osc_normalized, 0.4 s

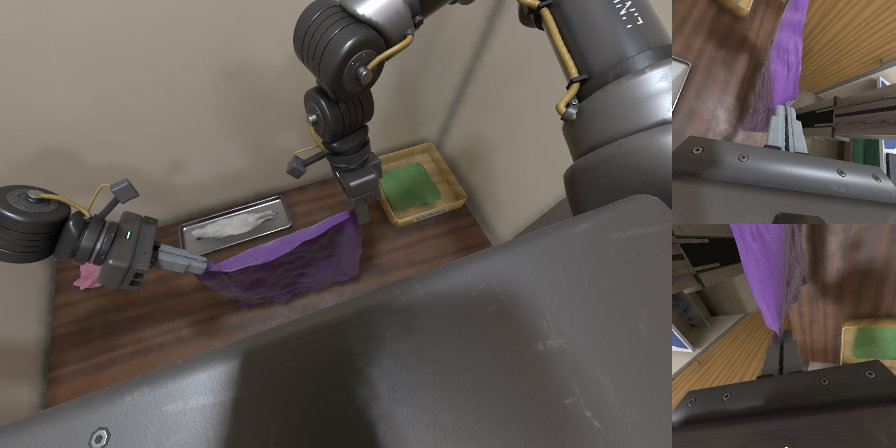R 342 -155 346, -34 -10 -94, 94 -1 -34, 2. L 342 139 358, -25 -68 -69, -94 0 34, 2. Base. Camera 110 -21 822, 43 -16 -89, -34 -94 0

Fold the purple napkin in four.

[-0.003, 0.000, 0.001, 0.001, 0.006, 0.000, 0.95, -0.003, 0.000, 0.000, 0.000, 0.000, 0.000, 0.95, 0.000, 0.000, 0.000]
